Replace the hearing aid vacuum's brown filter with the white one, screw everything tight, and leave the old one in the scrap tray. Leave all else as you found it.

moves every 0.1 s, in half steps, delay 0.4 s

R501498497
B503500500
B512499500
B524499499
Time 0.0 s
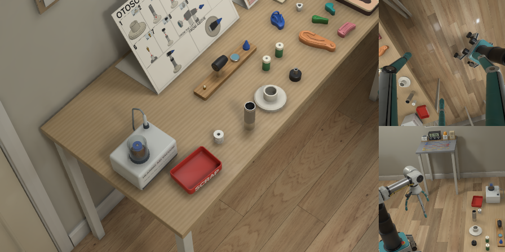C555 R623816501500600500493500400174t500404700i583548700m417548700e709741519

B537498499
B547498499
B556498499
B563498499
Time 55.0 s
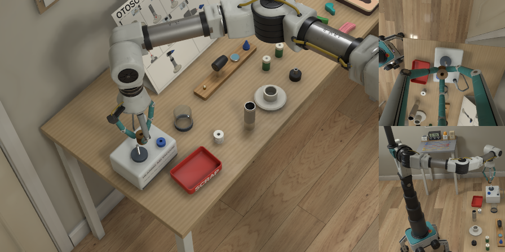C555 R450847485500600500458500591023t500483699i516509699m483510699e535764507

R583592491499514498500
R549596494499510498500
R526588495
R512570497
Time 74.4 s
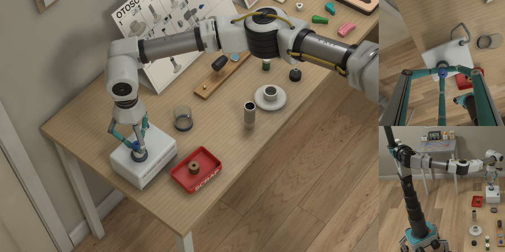C555 R443859486499600500599501486020t500486699i516508699m486509699e530771501

R508500497499650498500
R507500496500650500500i482494495
R507500496500650500500
R507500496500650500500
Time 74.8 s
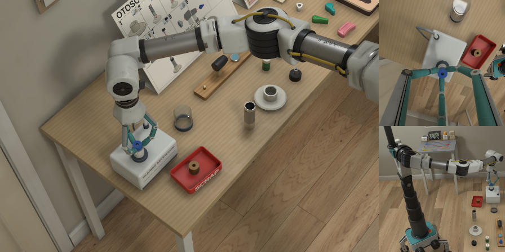C555 R443860486499600500557500418020t500485699i515508699m485508699e531772502

R506500494499650498500
R506500494499650498500
R506500494499644498500t500509497i487495496m514493495
R506500494500606500500t500503499i496498499m505498499
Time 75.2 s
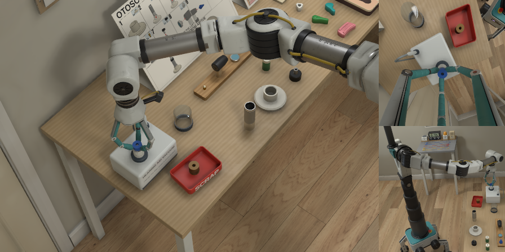C555 R444860486500600500478500403020t500485699i515509699m485508699e531772502

R504500495500562500500t500499500i501500500m500501500
R504500495500524500500t500498500m499500500
R502500496500498500500t500498500i502501500m499500500
R502498496500456500500t500498500i502501500m499500500
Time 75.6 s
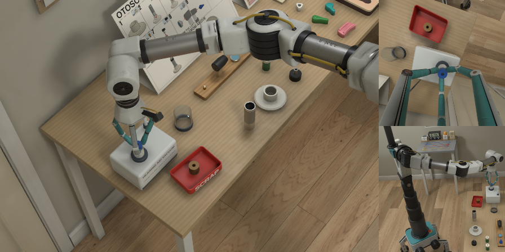C555 R444860486500600500414500449020t500486699i515509699m484508699e531773501

R502496499500412500500t500493500i505503500m496503500
R502494499500378500500t500493500m495504500
R502496499500362500500
R502496499500358500500t500498500m500501500
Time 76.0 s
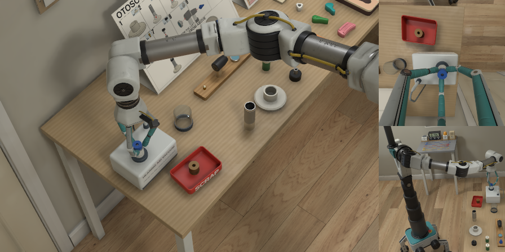C555 R444860486500600500407500463025t500483699i517510699m481509699e531774501

R503496498500356500500
R501496497501356502500
R501496497501356502500
R501496497501356502500
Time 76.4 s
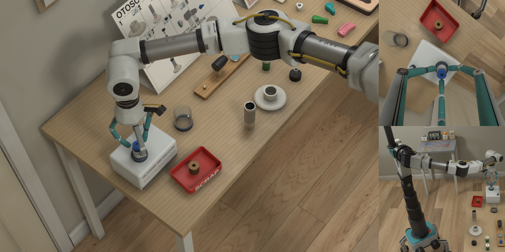C555 R444860486500600500448500415037t500476699i521512699m476513700e531773501

R503496498500356500500
R503496498500356500500
R502496499500356500500
R501496497500356500500
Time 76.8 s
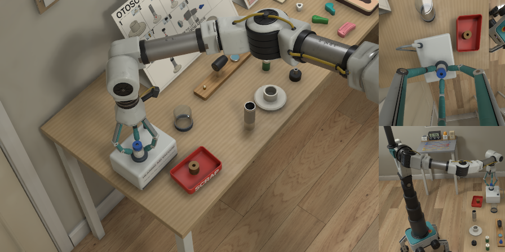C555 R444860486500600500524500403037t500475699i521512699m478513699e531773502

R501496497500356500500
R501496497500356500500
R502496499501356502500
R502496499501356502500
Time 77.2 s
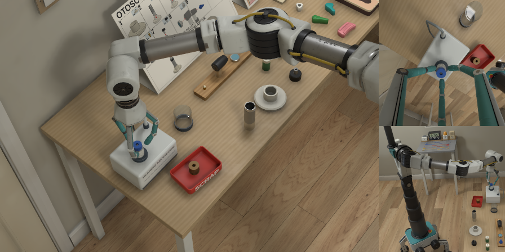C555 R444860486500600500587500450037t500475699i521512699m478513699e531772502

R502496499500356500500
R501496497500358500500
R502496496500358500500
R502496496500356500500
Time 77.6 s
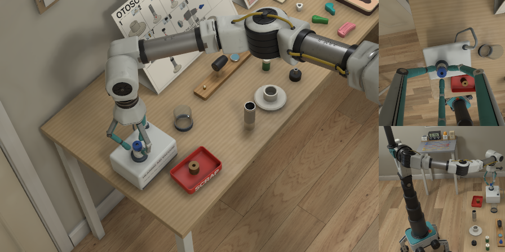C555 R444860486500600500596500527037t500475699i521512699m478513699e531772501

R503496498500356500500
R502496499500356500500
R501498497500356500500t500502500i498499500m502499500
R501496497500356500500t500504500i496498500m504497500
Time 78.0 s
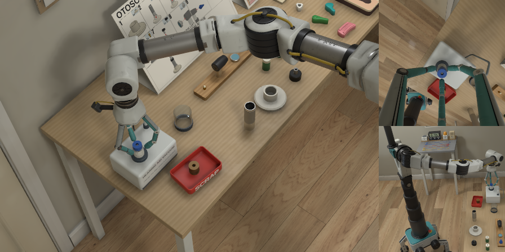C555 R443859486500600500548500588037t500475699i521512699m478513699e530771501

R501496497500364500500t500504500m504497500
R502496499500400500500t500504500i496498500m504498500
Rt500504500i496498500m504498500
R503496498500478500500t500504500i496498500m504498500
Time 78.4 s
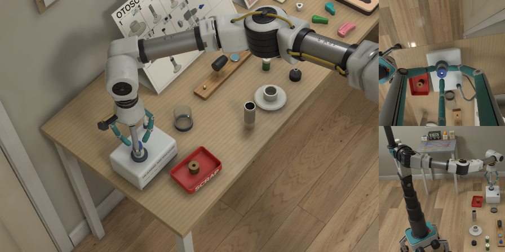C555 R443859486500600500471500596034t500477699i520512699m479512699e530771501

Rt500499500i496498500m504498500
Rt500501500i499499500m502499500
Rt500507498i493495497m508495497
Rt500512496i486492494m515492494
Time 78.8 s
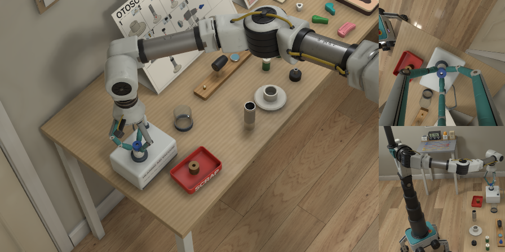C555 R443859486500600500426500568024t500481699i515509699m483509700e530770501

Rt500514495i483490493m518490492
R502496499500524500500
R502496499500566500500m517489493
R502496499500608500500
R502496499500632500500i483492493
R503496498500642500500
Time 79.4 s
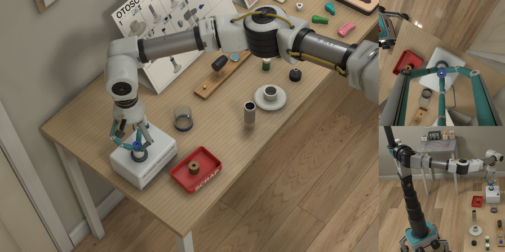C555 R443859486500600500426500567020t500483699i514508699m485509699e530770501

R503496498500644500500e500498500
R504496499500644500500
R504496499500644500500
R503496498500644500500
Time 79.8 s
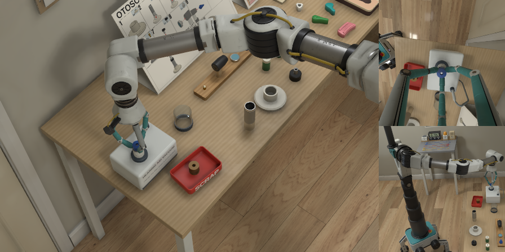C555 R443859486500600500463501593020t500483699i514508699m486509699e530771501

R505496497502644499500
R505496497502644499500
R505496497502644499500
R505496497500646500500
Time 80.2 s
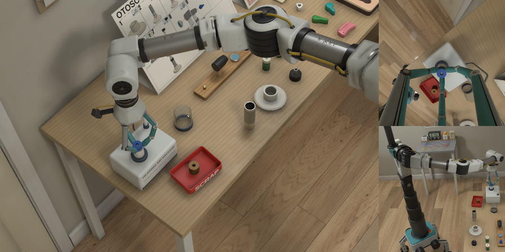C555 R443859486500600499541501591020t500483699i514508699m486509699e530770502

R505496497501646502500
R505496497500646500500
R504496495500644500500
R504496495500644500500i483493494m516489494
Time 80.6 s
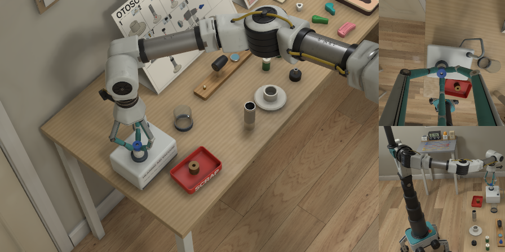C555 R443859486500600500594500534020t500483699i514508699m486509699e531771502

R502496496500644500500
R502496496500644500500
R501496494500644500500
R501496494500644500500
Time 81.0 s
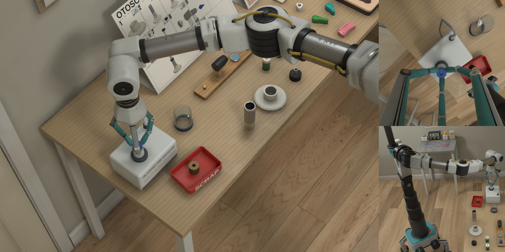C555 R444860486500600500590500456020t500483699i513508699m485509699e531771502

R501496494500644500500
R501496494500644500500
R501496497500644500500
R501496497500646500500
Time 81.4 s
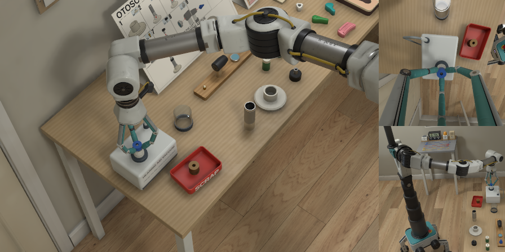C555 R444860486500600500531500405020t500483699i513509699m485508699e531772502

R501496497500646500500
R501496497500622500500t500506498i492496497m509495497
R501496497500580500500t500499500i500500501m501500500
Ri501501500m499500500
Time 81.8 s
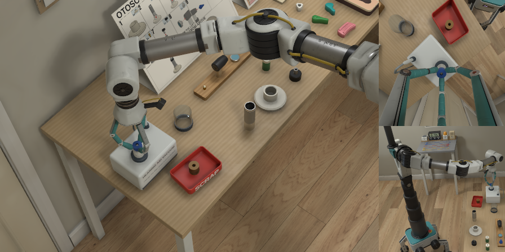C555 R444860486500600500454500411020t500483699i513509699m485508699e531773501

R503496498500512500500t500499500i501501500m499501500
R503498498500478500500t500499500i501502500m498501500
R503498498500432500500t500498500i502502500m498501500
R502498499500392500500t500495500i506503500m495502500
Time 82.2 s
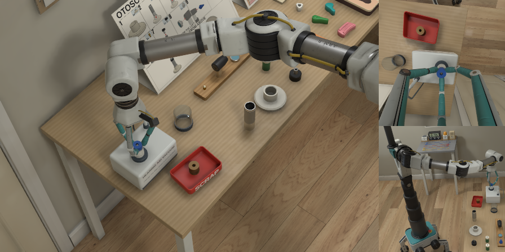C555 R443860485500600500407500462021t500482699i514508699m484509700e531773501

R502496499500368500500m496502500
R502496499500360500500i504501500
R503496498500358500500
R503496498500356500500
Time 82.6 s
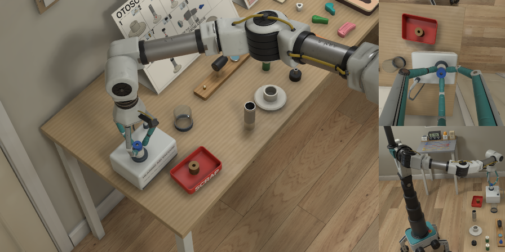C555 R443860485500600500410500457026t500480699i515510699m482510700e531773501

R503498498500356500500i501500500
R502498499501356502500
R502496499501356502500
R502496499501356502500
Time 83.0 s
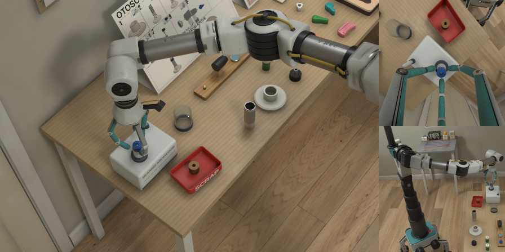C555 R443860485500600500463500407036t500475699i521512699m478512700e530773501

R502496499500356500500
R501496497500358500500
R501496497500358500500
R502496496500356500500
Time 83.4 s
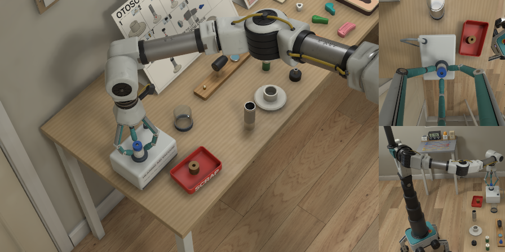C555 R443860486500600500541500409036t500475699i522512699m478512700e531772501

R503498498500356500500
R503498498500356500500
R502498499500356500500
R502496499500356500500
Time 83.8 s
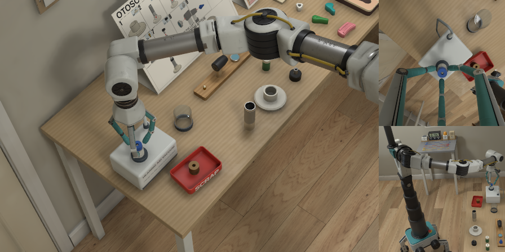C555 R443860486500600500594500465036t500475699i522512699m478512700e530772501

R503496498500356500500
R503496498498356501500
R503496498498358501500
R502496499500358500500
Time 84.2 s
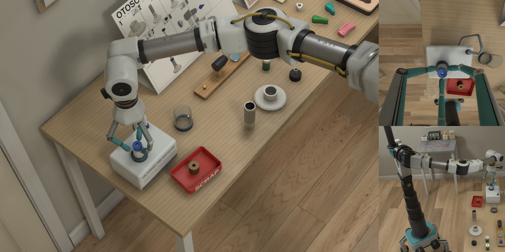C555 R443860486500600500590500543036t500475699i522512699m478512700e530771501

R502498499500358500500
R501498497500356500500t500504500i496498500m505498499
R502496496500356500500
R503496498500380500500t500504501m505498500
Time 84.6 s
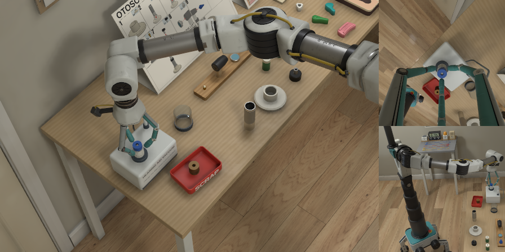C555 R443860486500600499532500595036t500475699i522512699m478512700e530771501

R503496498500422500500t500504500i496498500m504498500
Rt500504500i496498500m504498500
Rt500505500i496498500m504497500
Rt500499500i496498500m499500500
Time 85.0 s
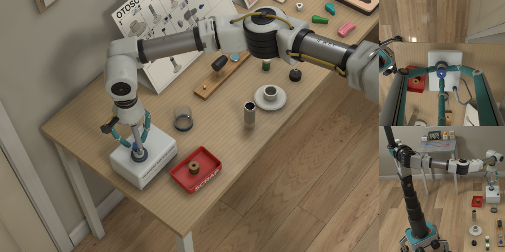C555 R443860486500600500455500589030t500479699i519511699m482511699e530771501

Rt500503499i497498499m504498499
Rt500508497i491495497m511494496
Rt500511497i489493496m514492495
R503496498501508502500m513493495
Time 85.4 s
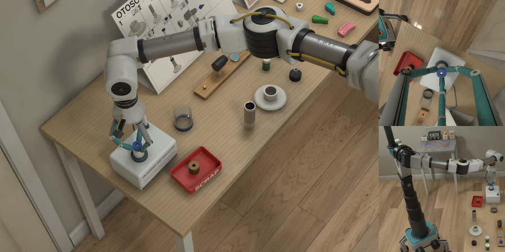C555 R443860486501600500428501569023t500482700i515509699m484509700e530770501

R502496499501544502500
R502496499500586500500
R503496501500622500500i489494496
R504496499500638500500
R504496499500642500500i488495495m512491495
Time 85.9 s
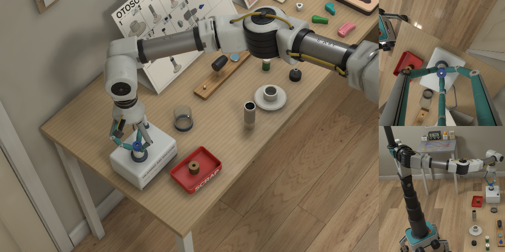C555 R443860486501600500428501570020t500483699i514508699m485509699e530770501

R504496499501644502500t500512496i486494494m513490494
R506496498500644500500t500513496i484493494m515489494e501498502
R506496498500644500500t500514496i484492494m516489494
R506496498500644500500
